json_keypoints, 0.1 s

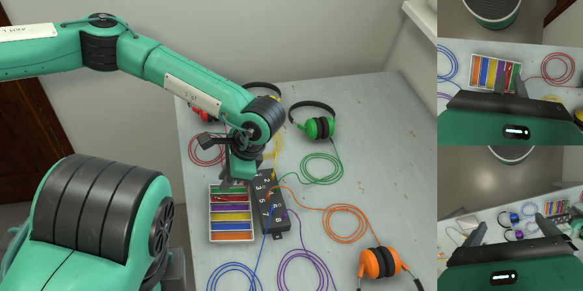R 547 -111 338, 0 0 -100, 0 100 0, 110. L 664 214 84, -31 2 -95, 4 100 1, 18. Camera 612 -236 764, 5 63 -77, 100 -8 0
{"right": {"points": [546.8, -110.7, 457.7, 546.4, -175.7, 337.7, 546.7, -45.7, 337.7]}, "left": {"points": [701.3, 212.1, 198.1, 665.0, 233.6, 84.1, 663.4, 195.1, 83.9]}}

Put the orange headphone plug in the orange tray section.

{"right": {"points": [546.6, -110.7, 457.7, 546.4, -175.8, 337.7, 546.7, -45.8, 337.6]}, "left": {"points": [685.5, 211.3, 231.0, 666.8, 231.2, 112.6, 665.9, 192.8, 112.5]}}
